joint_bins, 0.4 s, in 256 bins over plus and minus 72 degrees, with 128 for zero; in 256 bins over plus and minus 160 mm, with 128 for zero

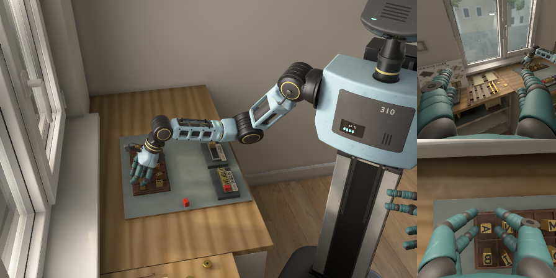R joints -7 30 46 88 24 -78 97, 347 -669 65, 30 -32 -90, -74 -68 0, 27, tips 19 -22 131, 19 22 131, -19 22 131, -19 -22 131. L joints -4 19 22 139 -86 75 -136, 406 151 378, 47 -88 -7, -88 -46 -15, 112, tips 19 66 131, 19 -66 131, -19 -66 131, -19 66 131. Torso joints 703. Base. Camera 1164 156 1039, -68 -44 -58, -54 84 0

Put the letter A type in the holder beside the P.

128 127 128 126 127 131 127 21 128 134 128 128 123 128 128 126 128 128 132 128 128 128 128 128 128 128 128 255 128 128 128 128 128 128 128 128 128 128 128 128 128 128 128 128
